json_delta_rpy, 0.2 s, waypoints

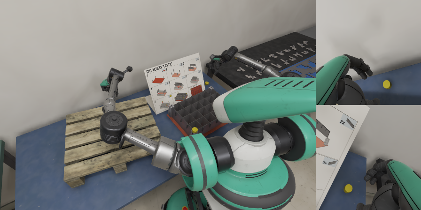R 714 -243 162, 2 0 -100, 100 -9 2, 48, tips 15 15 124, 24 78 125, 6 79 126, -10 40 66, -22 39 60. L 668 462 162, 2 2 -100, -83 -55 -2, 49, tips 15 -15 124, 24 -79 125, 6 -79 125, -10 -40 66, -22 -39 59. Base. Camera -158 389 858, 67 -17 -72, -26 -97 -1

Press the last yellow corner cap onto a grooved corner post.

{"right": {"position": {"x": 33.0, "y": -2.0, "z": -15.5}, "rotation": {"roll": 0.1, "pitch": -0.5, "yaw": 3.0}, "thumb": {"thumb_x": 0.1, "thumb_y": -0.1, "thumb_z": 0.0}, "index": {"index_x": 0.0, "index_y": 0.1, "index_z": 0.0}, "middle": {"middle_x": -0.1, "middle_y": -0.2, "middle_z": -0.1}, "ring": {"ring_x": 0.0, "ring_y": 0.0, "ring_z": 0.1}, "little": {"little_x": 0.2, "little_y": 0.0, "little_z": 0.1}}, "left": {"position": {"x": 24.0, "y": 21.5, "z": -19.5}, "rotation": {"roll": 0.1, "pitch": -0.5, "yaw": -3.0}, "thumb": {"thumb_x": 0.1, "thumb_y": 0.1, "thumb_z": 0.0}, "index": {"index_x": 0.2, "index_y": -0.1, "index_z": 0.0}, "middle": {"middle_x": -0.3, "middle_y": 0.5, "middle_z": -0.7}, "ring": {"ring_x": 0.0, "ring_y": 0.0, "ring_z": -0.1}, "little": {"little_x": 0.4, "little_y": -0.5, "little_z": -0.3}}, "base": {"forward": 0.2, "left": 0.0, "turn_left": 0.0}}
